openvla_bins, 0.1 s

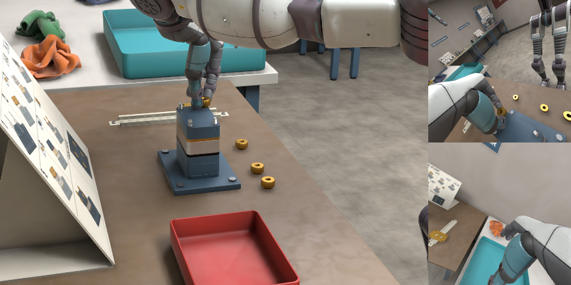R 55 -595 1699, -1 92 40, -99 4 -12, 119, tips 21 -14 152, 30 130 154, 6 130 155. L -22 -86 1315, -1 92 40, -40 36 -84, 6, tips 21 -38 153, 24 -76 154, 9 -54 89. Camera 585, 1 -92 -40

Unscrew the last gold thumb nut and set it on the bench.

128 128 128 128 128 128 255 128 128 128 128 128 128 128 128 128 128 128 128 128 99 115 0 128 128 128 128 128 128 128 128 127
